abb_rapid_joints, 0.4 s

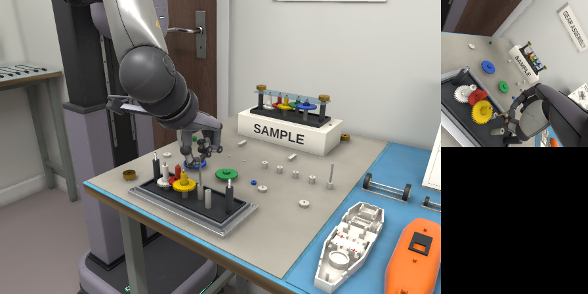R joints 118 23 -11 81 -137 60 33, 478 -245 79, 5 5 -100, -1 100 5, 0, tips 15 32 90, 16 45 92, 5 37 56, -9 35 50. Torso joints 791. Base. Camera 822 -649 342, -55 73 -40, 80 60 0
MoveAbsJ [117.8,22.7,-10.8,80.9,-137.1,60.0,33.1], vmax, fine, tool0;
g_MoveTo 0.0;
Set_thumb [15.4,32.1,89.9];
Set_index [15.9,45.0,92.0];
Set_middle [5.4,36.6,55.8];
Set_ring [-8.6,34.9,49.7];
Set_torso [791.2];
Set_base [0.0,0.0,0.0];

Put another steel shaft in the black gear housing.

MoveAbsJ [117.5,22.8,-10.8,80.7,-137.0,59.9,32.9], vmax, fine, tool0;
g_MoveTo 0.1;
Set_thumb [15.6,34.2,88.9];
Set_index [16.2,42.6,90.4];
Set_middle [5.4,37.2,55.5];
Set_ring [-8.6,35.3,49.2];
Set_base [-0.2,0.0,0.0];
